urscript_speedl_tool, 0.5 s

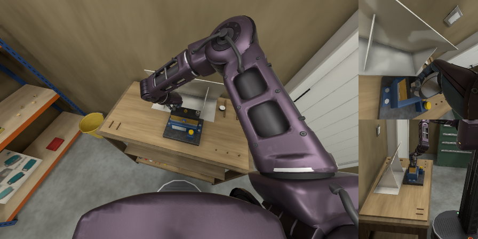R -27 460 367, 0 100 0, 81 0 58, 6, tips 13 27 104, 13 52 106, 5 38 52, -8 36 47, -18 35 43. Base. Head 0 57. Camera 654, 0 84 54, 100 0 0

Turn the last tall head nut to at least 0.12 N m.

speedl(in_tool([-0.001, 0.001, -0.001, 0.00, 0.00, 0.02]), a=5)
rq_move(189)
set_thumb([-0.001, -0.026, 0.002])
set_index([-0.001, 0.029, 0.000])
set_middle([0.000, -0.002, 0.011])
set_ring([-0.001, -0.001, 0.005])
set_little([-0.001, -0.001, 0.005])
set_base([0.000, 0.000, 0.000])
set_head([0.00, 0.00])
